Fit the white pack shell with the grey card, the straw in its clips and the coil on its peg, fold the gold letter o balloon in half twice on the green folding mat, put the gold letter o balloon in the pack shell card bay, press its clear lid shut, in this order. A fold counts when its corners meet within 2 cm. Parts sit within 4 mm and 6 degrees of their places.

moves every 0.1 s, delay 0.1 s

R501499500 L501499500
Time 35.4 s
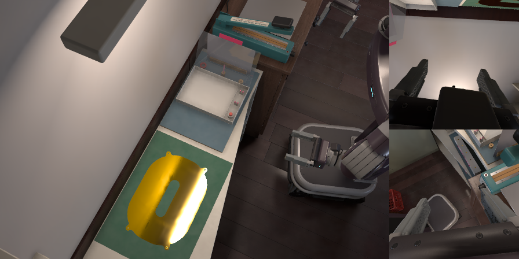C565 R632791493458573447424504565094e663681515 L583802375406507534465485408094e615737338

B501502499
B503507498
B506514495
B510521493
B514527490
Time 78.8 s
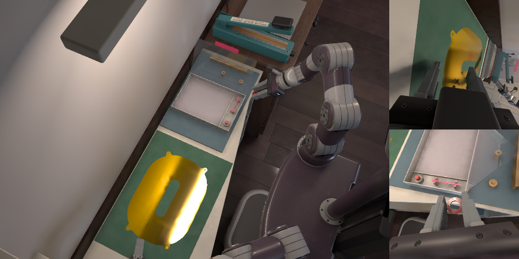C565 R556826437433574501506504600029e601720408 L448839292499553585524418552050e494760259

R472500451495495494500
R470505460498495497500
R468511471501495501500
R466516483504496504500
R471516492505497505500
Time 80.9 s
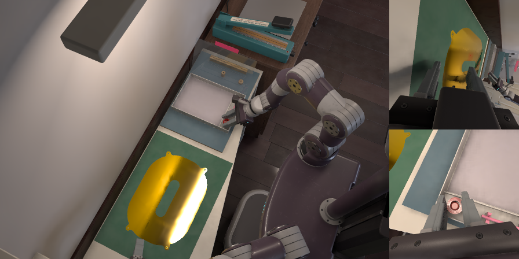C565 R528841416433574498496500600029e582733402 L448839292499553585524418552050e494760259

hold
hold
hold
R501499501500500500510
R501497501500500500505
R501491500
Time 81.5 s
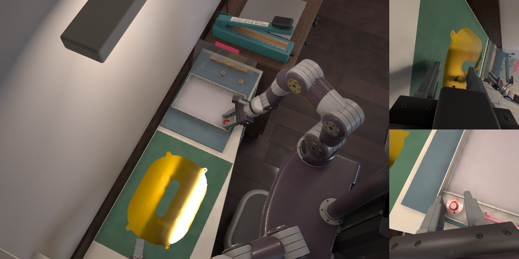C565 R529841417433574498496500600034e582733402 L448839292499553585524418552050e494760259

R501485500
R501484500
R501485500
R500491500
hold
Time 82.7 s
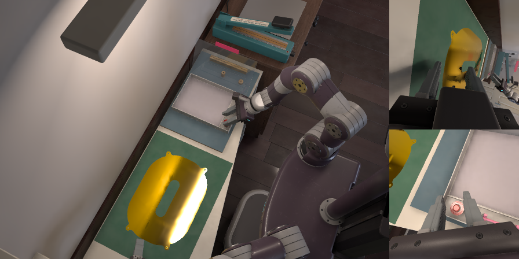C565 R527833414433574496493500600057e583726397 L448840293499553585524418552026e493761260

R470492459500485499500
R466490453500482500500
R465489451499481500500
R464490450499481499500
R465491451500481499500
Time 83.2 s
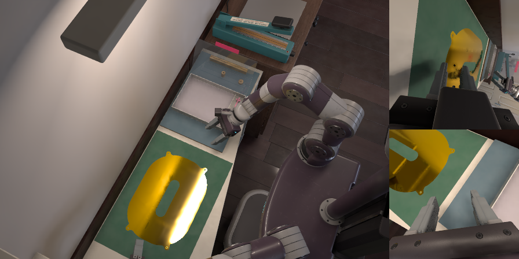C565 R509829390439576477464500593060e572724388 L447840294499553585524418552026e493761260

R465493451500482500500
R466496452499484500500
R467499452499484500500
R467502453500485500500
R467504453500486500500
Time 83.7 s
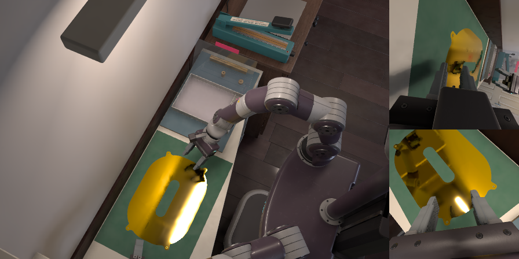C565 R490828362451577459436500577060e557727379 L447840294499553585524418552026e493761260

R468506453500486500500
R469509455500487501500
R469510455500488501500
R469510455500489500500
R469511455500489500500
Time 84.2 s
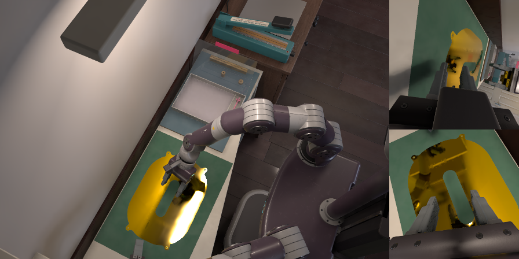C565 R472833336464578450419501559060e541740367 L447840294499553585524418552026e493760260

R470511456500489501500
R472510460500490501500
R480507471500493501500
R488504483500496501500
R495501492500498501500
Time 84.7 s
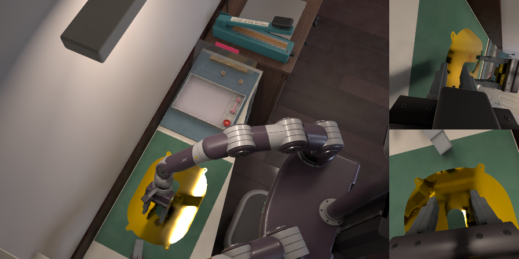C565 R459838315474579445410501543060e532757358 L447840293499553585524418552026e493760260

hold
hold
hold
hold
hold
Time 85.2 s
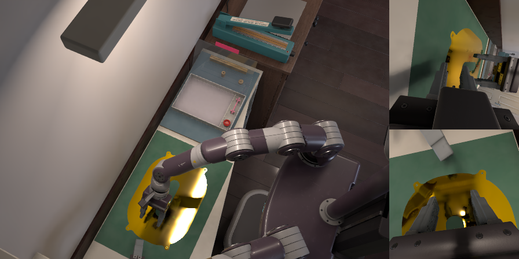C565 R458839314474579445410500543060e532758358 L447840293499553585524418552026e493760260

R501498501
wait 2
R501499501
hold
R502500500500500500534
R502502498 L502500500
R503506496 L502501499
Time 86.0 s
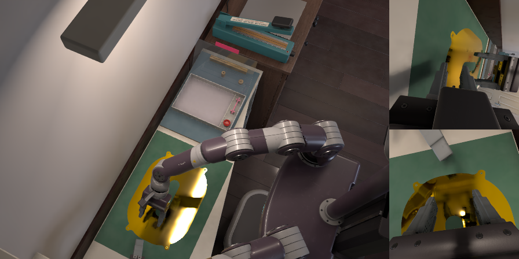C565 R458839314474579445410500543093e532759358 L447840294499553585524418552026e493761260

R504513492 L502503498500501500500
R504518489 L503504498
R503516492 L503504498
R502511497
R501507500 L502500500
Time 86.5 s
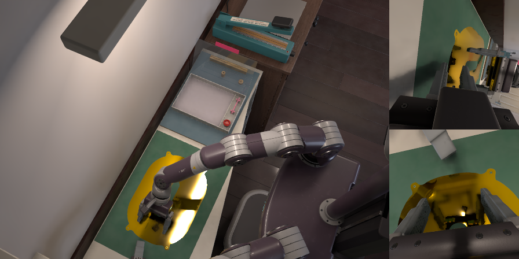C565 R459847310475579445409501543094e531764355 L448842292500553585525418551026e493763259

R501504501
L501499500
hold
hold
hold
R502504501500500500490 L501500501
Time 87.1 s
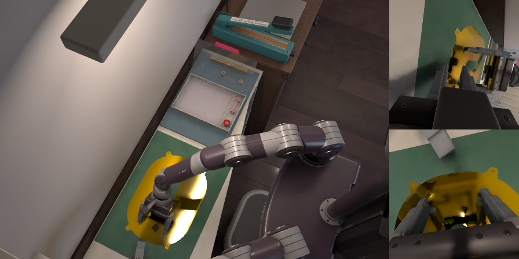C565 R459847309474579444410500543094e531765355 L448842292500553585525418552026e493763259

R502504501500500500490 L502500503
R502504501501500500497 L503501505
L503501505
L503501504
L502500503
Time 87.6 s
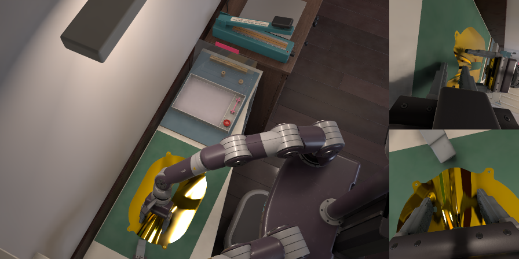C565 R459847310474579444410500543082e531765355 L449844294500553585525418552026e493763260

hold
L501499501
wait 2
L501499503
L502499506
L503499510
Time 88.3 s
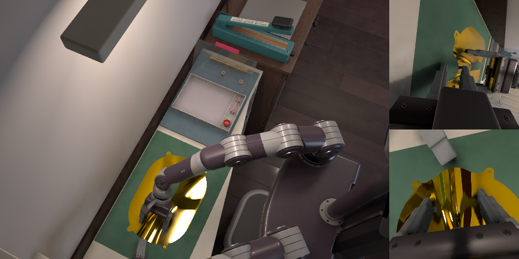C565 R459847310474579444410500543082e531765355 L449844295500553585525418552026e493762261

L504499513
L506499514
L507499513
L505499510
L504499506
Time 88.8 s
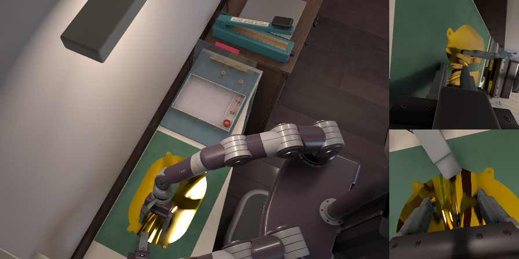C565 R459847310474579444410500543082e531765355 L452844302500553585525418552026e492759265

L503499503
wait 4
L500499500
hold
hold
hold
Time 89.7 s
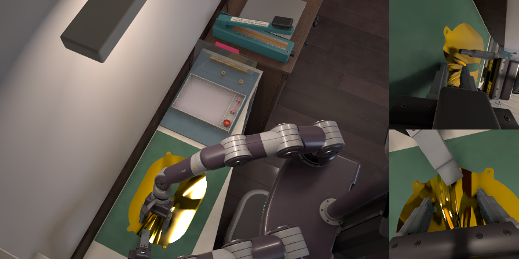C565 R459847310474579444410500543082e531765355 L452844303500553585525418551026e492759265

R502504500500500500512 L501499500500500501474
hold
hold
hold
R502500501
R503493502
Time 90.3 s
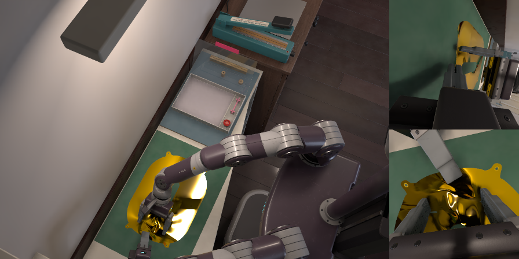C565 R459847309474579444410500543094e531765355 L452844303499553585525418551001e492759265

R505482508501501500500
R509472518501503500500
R515473532501505499500
R521478546501508498500
R524482555501510498500 L502496501498500501500
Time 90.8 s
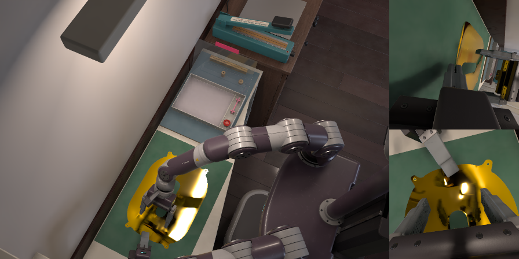C565 R463837320471580447412500548094e536748362 L452844303500553585525418551001e492759265

R526484558502510498500 L503491500496500503500
R527484558502509498500 L506481499494500507500
R526484557502509498500 L508470498490501511500
R527484556502509498500 L510464498486501513500
R528484556502508498500 L512462498485502515500
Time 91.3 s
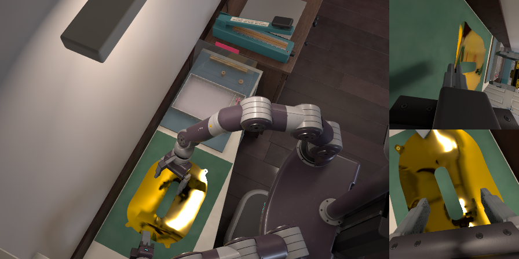C565 R475828352463581455423500564094e548731377 L455834302492563577535429561001e500739268

R528485554502506498500 L514462500484502516500
R528484553502505498500 L514463502483502517500
R528484552502504498500 L515466505483502517500
R529484552502503498500 L517469507482502517500
R530485551502502498500 L516474509481502516500
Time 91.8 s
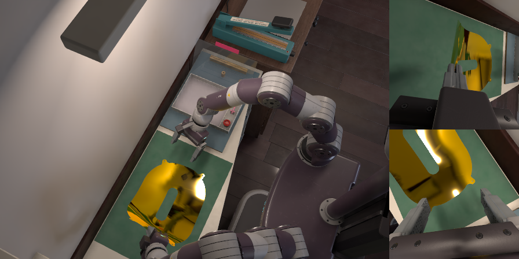C565 R489820381460583462430500572094e561722389 L462815303471578555553465577001e522713279

R531484551502501497500 L515481512480501515500
R528485546 L512491514481499513500
R525488539501499498500 L510499514482498510500
R522489535501499498500 L508502513483497508500
R518490529 L506504512486497506500
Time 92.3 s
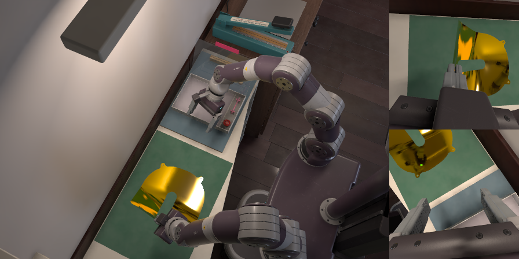C565 R504812406462585464431500572094e570718399 L468809311451583526556508583001e538705291

R515491522501500499500 L508507511489497504500
R513492519e504498503 L510510510490498502500e523525505
R513493518502500499500e504496508 L509510509490498502500e513519507
R511494518e503497507 L505509509490497504500e505514509
R510494517e504499507 L505513514487495504500e497515518
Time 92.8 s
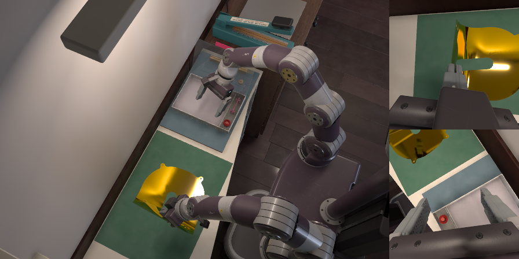C565 R511808418463586465431500572094e574716403 L471813317445583505550529581001e547716295

R510495515500499499500 L507517521484494505500e489517530
R507496509 L508521525484493504500e482518541
R503498503 L507523526485492503500
L506526526487492502500
L505526524490493501500
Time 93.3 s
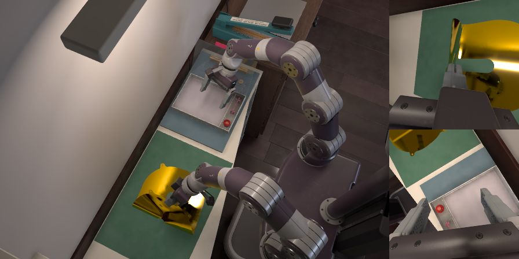C565 R514807424465587465430500572094e575716405 L474824330441576474537554576001e538728317

L504519518493495500500
L503512511496496500500
L502506504498498500500
hold
L500500499
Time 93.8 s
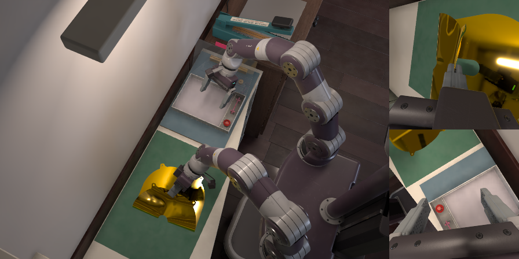C565 R514806424465587465430500571094e575716405 L476832338444573461531562572001e535736327

hold
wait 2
R500499498
R500499497 L501499498
hold
L500499498
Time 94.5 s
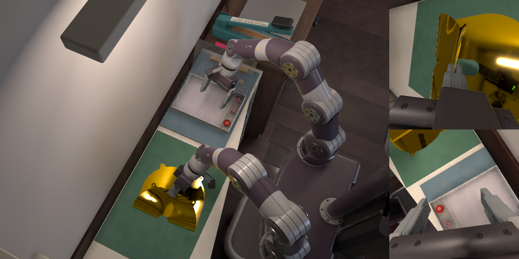C565 R514806424465587465430500571094e575715405 L476832338444573462531562572001e535736327

hold
hold
hold
L502501504
L504503511501499500500
L506506521501497500500
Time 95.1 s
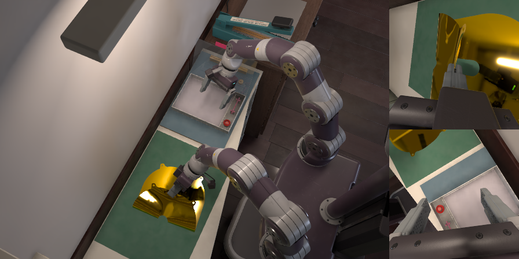C565 R514806424465587465430500571094e575715405 L476832339444573462531562572001e535737328

L507509529502497500500
L508510533502497500500
Re500500500 L509510532502497500500e500514523
Re500501500 L509511528503498500500e499510523
L508511524503499499500e500509519
